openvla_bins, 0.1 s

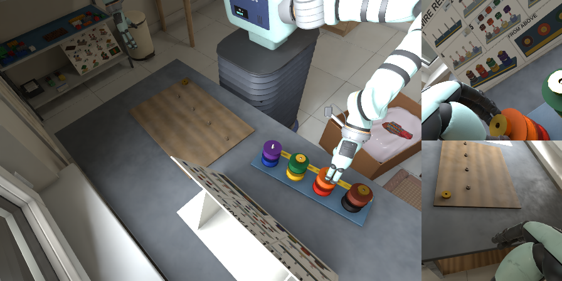R -320 -439 1111, 36 26 90, 5 95 -29, 81, tips 13 -10 103, 18 89 104, 3 90 105. L 332 89 721, 7 60 80, 44 -74 51, 22, tips 12 -22 104, 19 -58 105, 5 -55 106. Base. Camera 1500, -7 -60 -80

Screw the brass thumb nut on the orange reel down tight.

128 128 128 128 128 128 255 128 128 128 128 128 128 128 128 128 128 128 128 124 106 99 84 128 128 128 128 127 128 128 127 128 128 128 128
